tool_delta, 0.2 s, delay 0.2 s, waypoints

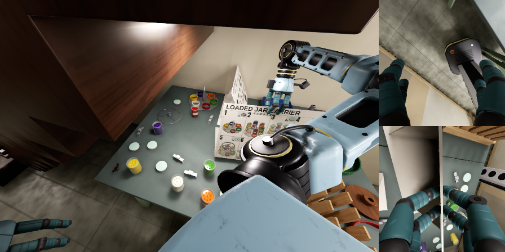R 356 355 430, -6 93 -36, -14 -36 -92, 0, tips 19 -7 129, 19 5 130, -19 5 130, -19 -7 130. L -351 390 0, 0 100 0, 89 0 45, 112, tips 19 66 131, 19 -66 131, -19 -66 131, -19 66 131. Base. Head -47 46. Camera 657, 0 72 69, 100 0 0

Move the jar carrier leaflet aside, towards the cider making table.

R530475515500501499500t500525483i500463468m500463468r500539466 L500500500 B500500500 E501500
